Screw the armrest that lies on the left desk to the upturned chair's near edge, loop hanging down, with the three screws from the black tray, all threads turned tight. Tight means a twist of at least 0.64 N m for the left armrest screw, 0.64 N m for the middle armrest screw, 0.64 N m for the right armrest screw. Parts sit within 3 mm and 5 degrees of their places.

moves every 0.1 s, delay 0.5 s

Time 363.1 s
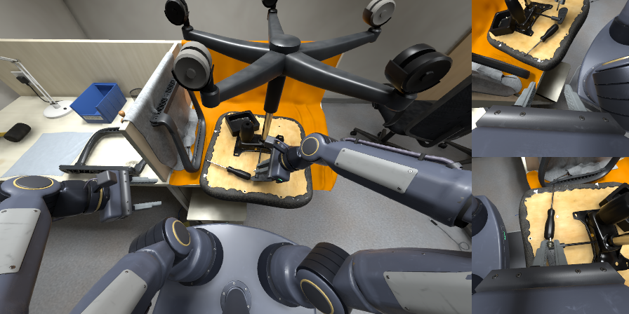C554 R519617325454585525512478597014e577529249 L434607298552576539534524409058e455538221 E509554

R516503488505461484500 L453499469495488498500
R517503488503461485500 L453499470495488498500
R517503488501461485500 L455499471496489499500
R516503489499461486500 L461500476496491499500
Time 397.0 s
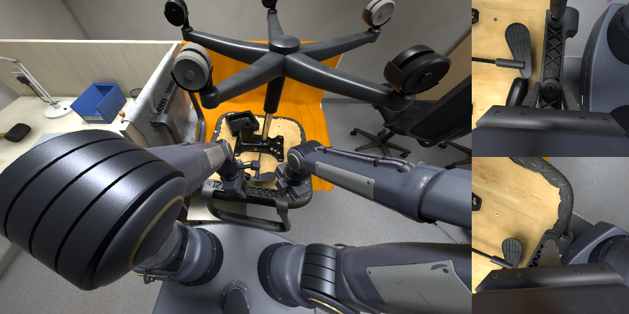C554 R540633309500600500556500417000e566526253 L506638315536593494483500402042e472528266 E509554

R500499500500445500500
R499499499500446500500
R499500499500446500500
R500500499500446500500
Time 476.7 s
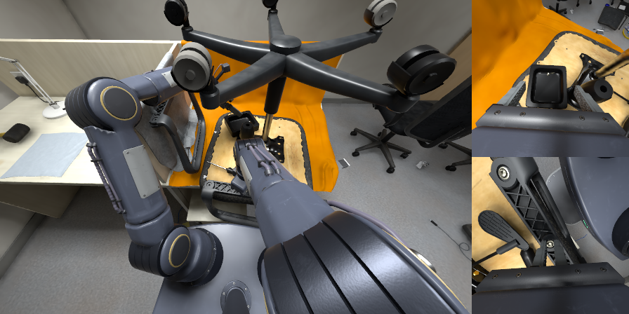C554 R506634314499600500442499418014e516532249 L498607401561576523534500406100e436544316 E509554

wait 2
R500498499 L501500499501501501460
R500491499500499500500 L502503500506504503460
R501483499500496501500 L504506502513509505460
R501485499500485501500 L507511504520516510500
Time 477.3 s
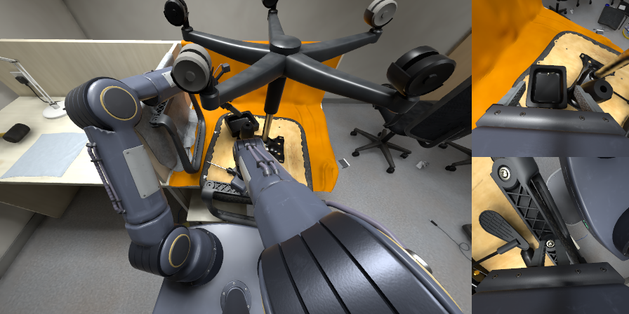C554 R506634314500600500442500418024e515532249 L498607401561576523534501406100e436544316 E509554

R501491499500473500500 L508515505526521514500
R501496499501465500500 L509517506529523517460
R500498499501461500500 L508517505528524519460
R500500499500458500500 L509515504526525522460
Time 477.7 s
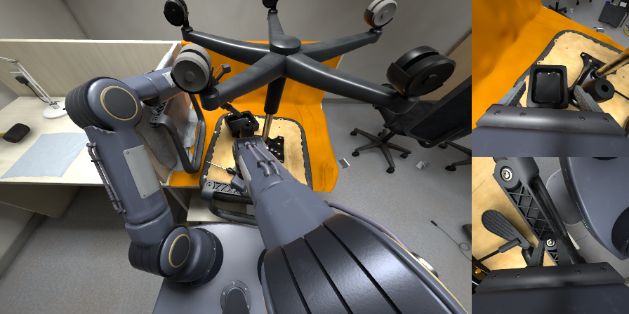C554 R506631314500600500443500418024e518532248 L499609401560576525530507405100e436544316 E509554

R500500499500458500500 L509513503524526523460
R501499499500458500500 L509511502521527525472
R501499499500459500500 L507509501517526526500
R500500499500458500500 L508507500514528527500
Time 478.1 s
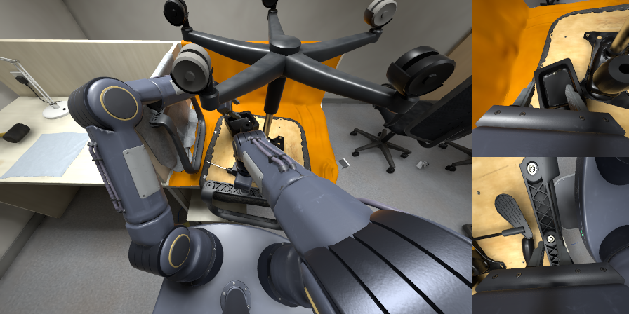C554 R506628314500600500482500402024e526528250 L502616404553576536494546412060e437544317 E509554

R500500499500459500500 L507505498511530528500
R500499499500459500500 L507503497507531528500
R500499499500458500500 L507500496504532528500
R500499499500458500500e509499507 L507499494500534529500
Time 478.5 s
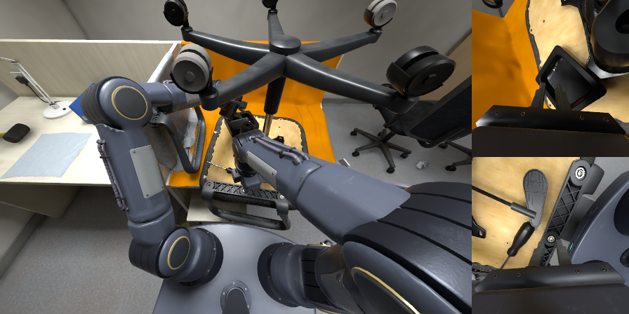C554 R506628314500600500544500410024e534527254 L506621406542580544444561444013e444544319 E509554

R500499499500459500500 L505498493497534528500
R500500499500459500500 L506497493495535526500
R501500499500458500500 L506496493493536525500
R500500499500459500500 L506496494491535522500
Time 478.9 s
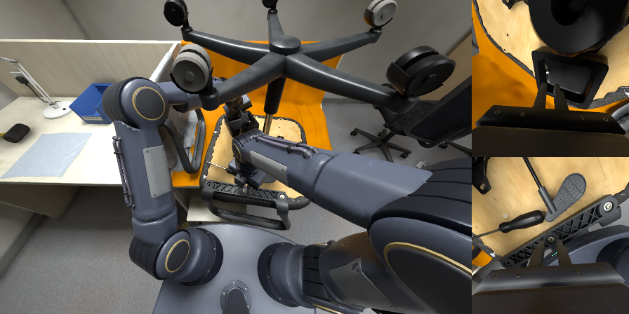C554 R506628314500600500589500454024e540526258 L509624405526588540407534487013e451547322 E509554

R500499499500459500500 L506497495489533519500
R500499500500458500500 L506501501491525514500
R500499499500458500500 L506504508494516509500
R500500499500459500500e505501504 L506506512497507504500
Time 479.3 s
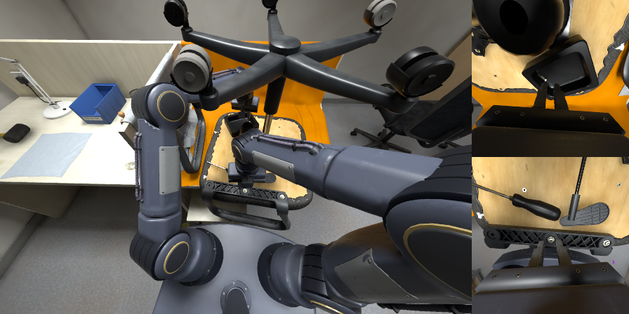C554 R506628314500600500599500515024e544526261 L511623403506596527408495539013e461553327 E509554

R500500499500458500500 L505507512499503502500
R500500499500459500500 L503504508
R500499499500460501500
R503498500502469502500
